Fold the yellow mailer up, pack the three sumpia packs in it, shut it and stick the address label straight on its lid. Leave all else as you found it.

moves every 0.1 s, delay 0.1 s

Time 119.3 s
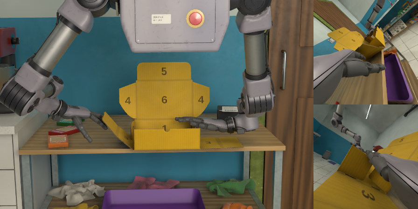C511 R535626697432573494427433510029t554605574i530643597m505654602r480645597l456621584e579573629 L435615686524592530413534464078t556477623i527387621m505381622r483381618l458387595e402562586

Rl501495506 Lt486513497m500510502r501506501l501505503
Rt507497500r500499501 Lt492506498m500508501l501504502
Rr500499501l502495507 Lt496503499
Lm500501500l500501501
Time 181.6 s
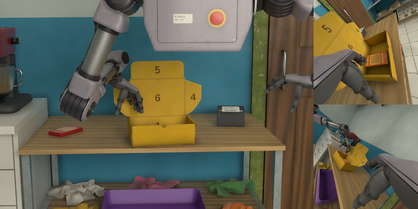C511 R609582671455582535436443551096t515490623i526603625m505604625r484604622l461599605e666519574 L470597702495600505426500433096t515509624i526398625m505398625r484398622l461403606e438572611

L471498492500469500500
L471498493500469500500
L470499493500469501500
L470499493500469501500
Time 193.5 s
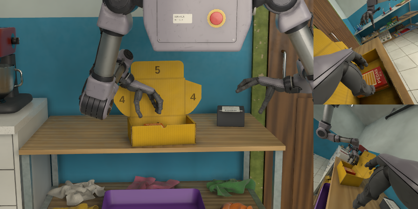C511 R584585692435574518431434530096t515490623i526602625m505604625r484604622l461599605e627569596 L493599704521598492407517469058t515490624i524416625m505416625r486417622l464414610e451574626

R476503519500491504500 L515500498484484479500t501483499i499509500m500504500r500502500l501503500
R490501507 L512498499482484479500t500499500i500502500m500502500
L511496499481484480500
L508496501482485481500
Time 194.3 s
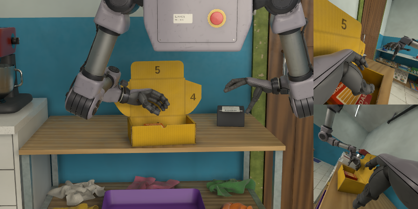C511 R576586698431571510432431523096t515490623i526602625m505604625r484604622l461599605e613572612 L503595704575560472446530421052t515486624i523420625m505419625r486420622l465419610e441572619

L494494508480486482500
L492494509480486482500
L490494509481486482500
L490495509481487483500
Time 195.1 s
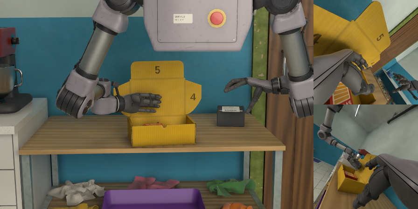C511 R576586698431571510432431523096t515490623i526602625m505604625r484604622l461599605e613572612 L499588710598509485485500401052t515486624i524420625m505419625r486420622l465419610e435570614

hold
B501504509
B502509524
B503515541
B503520555
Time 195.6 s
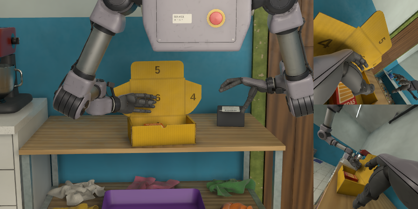C511 R569586701430572507431431520096t515490623i526602625m505604625r484604622l461599605e611572615 L492588710599508490490500401052t515486624i524420625m505419625r486420622l465419610e433570612

B503523562
B503523562
B504521556
B503517544
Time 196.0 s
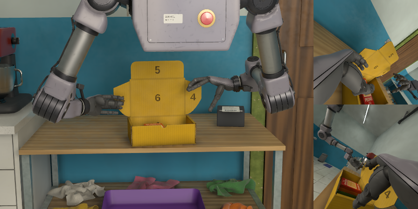C511 R538586709430571494428431507096t515490623i526602625m505604625r484604622l461599605e596572631 L460588703599509508508500400052t515486624i524420625m505419625r486420622l465419610e421570597

B502510527
hold
hold
hold
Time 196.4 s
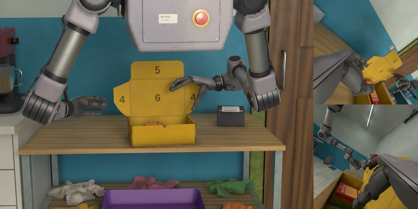C511 R526586711431572489428431502096t515490623i526602625m505604625r484604622l461599605e587572639 L449588700599509515515500401052t515486624i524420625m505419625r486420622l465419610e416570589

hold
hold
hold
hold
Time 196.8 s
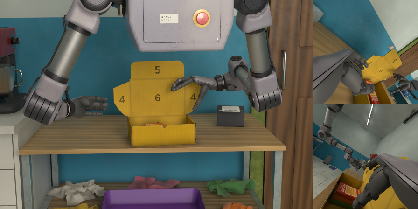C511 R526586711431571490428431502096t515490623i526602625m505604625r484604622l461599605e588572639 L450588700599508514514500401052t515486624i524420625m505419625r486420622l465419610e416570589

R476510501 L497500523
R453521503 L495500547499500500500
R453529506 L492498558
R468534505 L493499558499500500500
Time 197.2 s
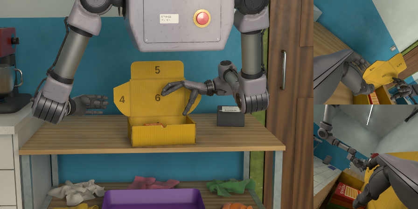C511 R514592712430571490428430502096t515490623i526602625m505604625r484604622l461599605e577574639 L448588713599508514514499401052t515486624i524420625m505419625r486420622l465419610e420572600

R484539504500501499500 L495501556
R493538505 L498501552499500501500
R497533505 L514500538
R499527502 L531500522
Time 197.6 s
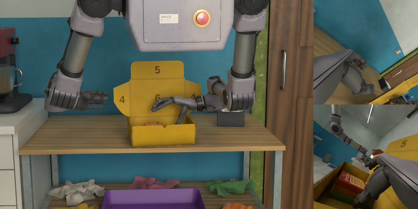C511 R507609714431571490428431503096t515490623i526602625m505604625r484604622l461599605e567573643 L447588736599508513513499401052t515486624i524420625m505419625r486420622l465419610e425567627

R503518500 L526502508
R505510500 L509501500
R503506501 L501500489
R503508500t499496499 L503500477
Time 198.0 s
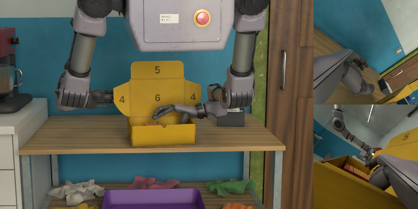C511 R508615715431572490428431503096t516493624i526602625m505604625r484604622l461599605e566572647 L456588740599509513514498401052t515486624i524420625m505419625r486420622l465419610e432567632

L508501470
Rt496491498 L510500472
Rt495487496 L513499475
Rt495486495 L518499479
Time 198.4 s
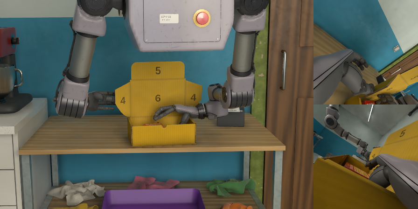C511 R509616715432572490427432503090t518498626i526602625m505604625r484604622l461599605e567571647 L459588728599509514514498401050t515485624i524420625m505419625r486420622l465419610e432573619

Rt494484495 L524499484t500503500
Rt494484494l499503498 L527499490t501505501
Rt494483494 L529500496t501506501
Rt493482493l499504498 L528500500t501506501
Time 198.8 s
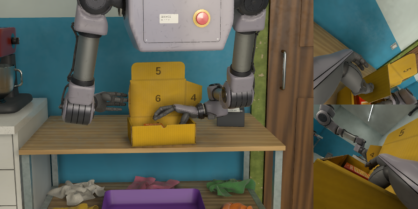C511 R509615715432573490427432503092t517497626i526602625m505604625r484604622l461599605e567572647 L467588722599509514514498401049t514484624i524420625m505419625r486420622l465419610e439576611

Rt493481492 L518500501
Rt492480492l499503498
Rt492479491
Rt492478491
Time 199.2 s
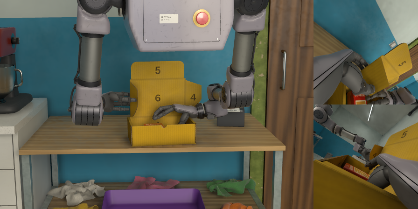C511 R508615715432572490427432503093t517495625i526602625m505604625r484604622l461601604e567572647 L475588722599509514514498401054t515489625i524420625m505419625r486420622l465419610e445577611

R502507498t492478491l500502499 L502500501t500500499i500502500m500501500r500502500l500501500
Rt491478490l499503499 L506498501t500496499i500505500m500505500r500505500l501504500
Rt491477490 L510495502t500495500
Rl500499500 L512494503t500495500i500505500m500505500r500505500l501504500
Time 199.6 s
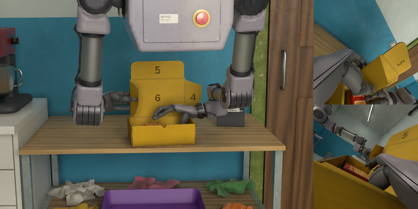C511 R508615715432572490427432503094t517494625i526602625m505604625r484604622l460603603e567572647 L476587722599509513514498401049t515487624i523423625m505422625r487423622l465421610e446577611

Rt491477489l501498501 L512493505t500496500i500505500m500505500r500501500l501504500
Rt491476489 L511493505t501500500i500505500r500499500l501504500
Rt490476489 L510493504i500499500m500505500l501504500
Rt490476488 L510493504i500499500m500505500r500499500l501504500
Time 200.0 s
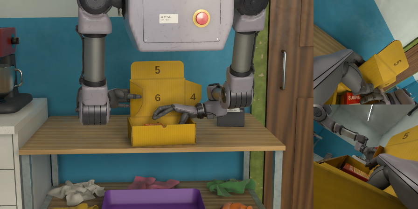C511 R508615715432572490427432504095t517493625i526602625m505604625r484604622l461598605e566572647 L480585724599509513514498401042t514484624i523428625m505427625r487424622l466426610e451578613

Rt490476488 L509493505t501499500i500501500m500499500l501504500
L508493505t501491499i500506499m500500499r500501500l501505500
Rt490475488 L508494504
L508495504m500502500
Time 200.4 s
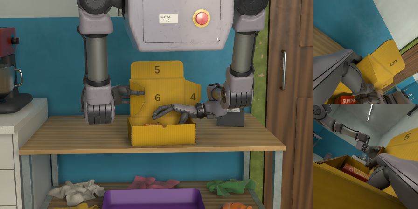C511 R508615715431572490427431504096t516493625i526602625m505604625r484604622l461598605e566572647 L483582726599509514514498401038t514482624i523429625m505429625r487424622l467431610e454577615

Rt489475487 L507495504t501494500i500504500r500501500l500503500
Rt489474487 L506496504t501494500i500505500m500503500
L505497504t501493499i500505499m500503499r500502500l500502500
L505498504t501492499i500506499m500504500l501503500
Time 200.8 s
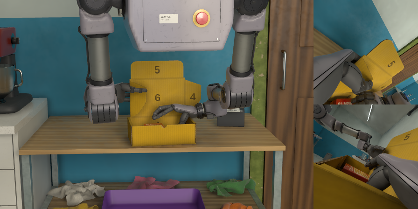C511 R508615715432572490427432504096t516492624i526602625m505604625r484604622l461598605e566572647 L486580728599509514514498401029t515476624i522434625m505431625r487425622l468434610e457577616

Rt489474487 L504499503t501491499i500506499m500504500r500502500
L503500503t501492499i500506499m500504500r500502500l501503500
Lt501491498i500506499m500504499l501503500
Rt489475487 L502500501t501491498i500507499m500505500r500502499l501503500
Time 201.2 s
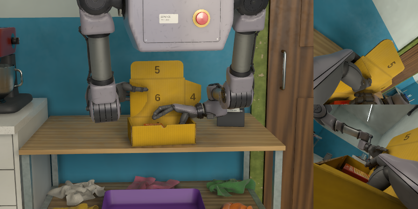C511 R508615715432572490427432504096t516492624i526602625m505604625r484604622l461599605e566572646 L487579729599509514514498401017t515469623i522439624m505436624r487427622l469437610e458576618

Lt501491498i500507499m500504500r500503499l501503500
Lt500491497i500507498m500504499l501503500
Lt500490497i499508498m500504499l501503500
Lt501488496i499509497m500504499l501503500
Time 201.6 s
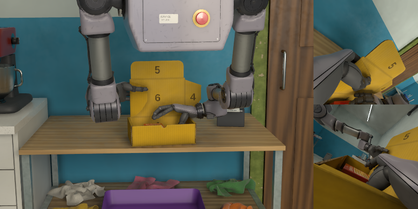C511 R508615715431572490427431504096t516492624i526602625m505604625r484604622l461599605e566572646 L487579730599509514514498401008t515465622i521443624m505441624r487430621l470441610e458576618

Lt501487496i499510497m500504499r500501500
L502501500t501485495i499511496m500505499l500502499
L503501500t501483494r500501500l500503499
Lt502482493i499512495m500505498r500502500l500503499
Lt502480493m500505498l500501500
Rt489476488 Lt502479492i499513495m500506497
Lt502478492i499514495r500502500l500502500
Rt496497498i500498500m500497500r500497500l501496502 L503502499t502477491m500507497l500503499
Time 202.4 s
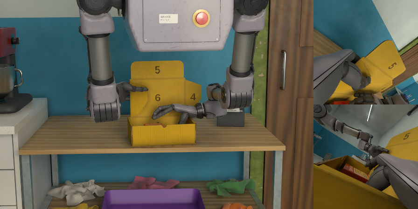C511 R508615715432572490427432504096t516492624i526602625m505604625r484604622l461599605e566572646 L487579730599509514514498401006t514465623i521444624m505443624r487433621l470443610e459576618

Rt498504500i499495500m500493500r501494500l501494503 L503504499t503476490i499515494r500502500l500503499
R501496497t499508500i499492500m500490500r501491500l502492504 L503506499
R495472495t499506499i500495499m500489500r501490500l502491503 L503507499t503474489i499516493m500508497r500502500l499502499
R497452494i500497498m500489500r501489500l502492502 L502508499t502473488i499517492m500508496r500502500l499502500
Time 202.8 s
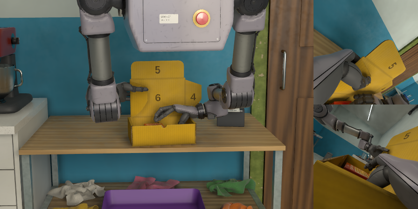C511 R509616715432573490427432504085t516497625i525596627m505600625r484600622l462595607e567572646 L487579730599509514514499401006t515465623i521444625m505443624r488435621l470444609e458576618

R507447492i500496499m500495500r501490500l501498501 Lm500509496r500503500l499501500
R524452491t500502498i500498499m500495500r500496500l500498500 Lt502472487i499518492l499501500
R543464492t500501499i500496500m500496500r500497500 Lt502471486r500503500l499502499
R552476494494502502500t500503500i500496500 Lt502470485i498519491m500510495r500503499l499502499
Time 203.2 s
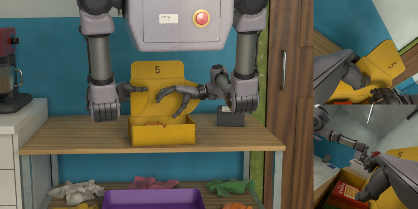C511 R511594712431572491427431503070t515504625i524590626m505588625r486586622l464587610e572575639 L487580730599508514514499401006t515464623i521444625m505443624r488438621l470444609e458576618

R549485498484507505500t500503500i500497500m500499500 Li498520491r500503499l499502500
R539492502477510507500t500516499i499492500m500496499 Lt502469485r500503499l498501500
R530497504473511508500t499502500i500498500m500500499 Lt502468484i498521490m500511494l498501500
R524499505472512508500m500501500 Lt502467483l498503499
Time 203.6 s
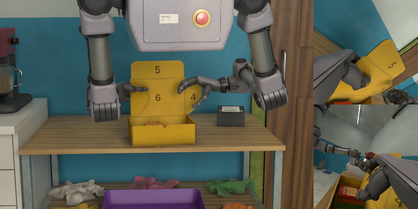C511 R531586711426565483433430523060t515510624i524585625m505584625r486585622l464585609e594571637 L487580730599508514514499401006t515464623i521443625m505443624r488441620l470444609e458576618

R523500505472513507500t500494500m500502501 Li498522490m500512494r500501500l498502499
R524501504471513507500 Ll498502500
R523500504472512507500 Ll498501500
R523501504473513507500 Li498522489r500501500l498501500
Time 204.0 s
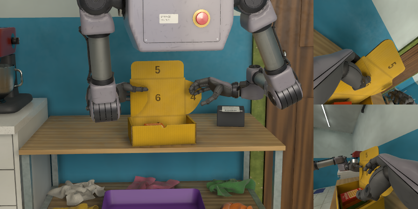C511 R541584713415546474449441563061t515509624i524584625m505585625r486585622l464585609e604568633 L487580730599508514514499401005t515464623i521444625m505443624r488442620l470444609e458576618

R522501503473513507500 Ll498502499
R522500503472513507500 Lr500502500l498502499
R523500503472513508500 Ll498501500
R521501509473512507500 Ll497500500
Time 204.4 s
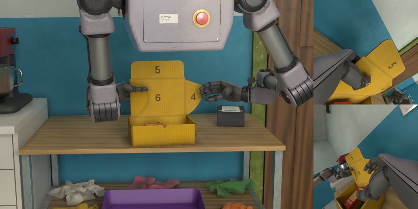C511 R550584715406526477469469590061t515509624i524584625m505585626r486585622l464585609e612565626 L487580730599508514514499401005t515464623i521444625m505444624r488443620l470444609e458576618

R516503520476511506500 Lr500502499l497500500
R507504537482508505500 Li498521490l497501500
R497507551
R490509559498501500500
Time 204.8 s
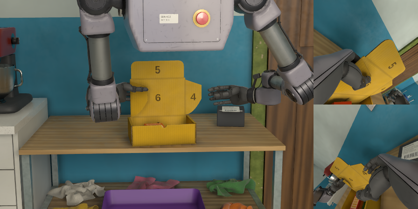C511 R556584725401509486486500599061t515509624i524584625m505585626r486585622l464585609e613564628 L487580730599508514514499401005t515464623i521444625m505444624r488443620l470443609e458576618

R488509562
R479508550
R464505529
R466505506
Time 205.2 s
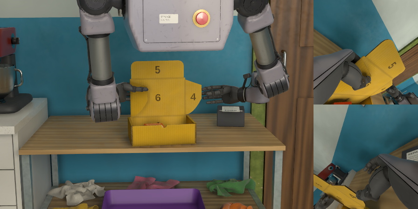C511 R552587748401508486486502599061t515509624i524584625m505585626r486585622l464585609e595562654 L487580730599508514514499401005t515464623i521444625m505444624r488443620l470443609e458576618

R486503485
R500502474 Lt501467483m500513493l500501500
R502501471
R498500472
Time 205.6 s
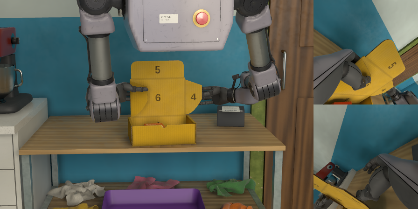C511 R541588747401509486486502599060t515510624i524584625m505585626r486585622l464585609e591566650 L487580730599508514514499401005t515464623i521444625m505444624r488443620l470443609e458576618

R494499472t499497500
R488499475t499496500
R483498479t500494501
R479497484t500492501 Ll500502499
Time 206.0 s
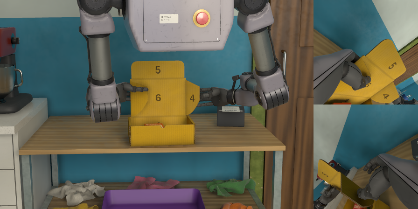C511 R540588738401509487487502599056t515513624i524584625m505585626r486585622l464585609e593571638 L487580730599508514514499401005t515464623i521444625m505444624r488443620l470444609e458576618

R475496489t500492500
R473497495
R473496501 Lt501468484l499501500
R475495506t501499500
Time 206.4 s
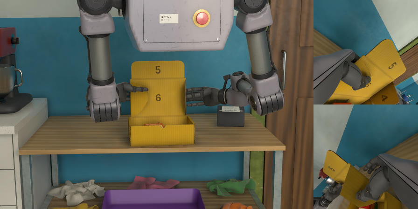C511 R528586732401509486487502599064t514506624i524584625m505585626r486585622l464585609e587574633 L487580730599508514514499401005t515464623i521444625m505444624r488443620l470444609e458576618

R476495511
R479496516t502502500
R483495520t502504500
R490496516500500500500t502505500
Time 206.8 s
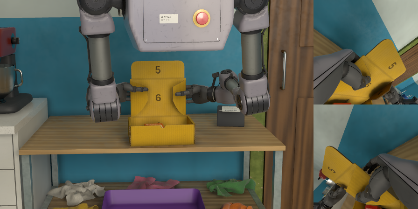C511 R519584736401509486486502599066t514503624i524584625m505585626r486585622l464585609e577575638 L487580730599508514514499401005t515464623i521444625m505444624r488443620l470444609e458576618

R496499507t502506501
Rt502507501
Rt501509501
R500500500t501510501
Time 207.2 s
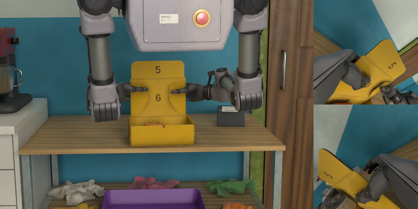C511 R516583741401509486486502599067t515503624i524584625m505585626r486585622l464585609e574573642 L487580730599508514514499401005t515464623i521443625m505444624r488443620l470444609e458576619

R510495497500502499500t501511500
R528486491500504497500t501512500 L502508496t501469485m500514492l499501500
R539475489499504493500 L502509496i498521490l499501500
R538465494497502489500t501506500 Ll499502500
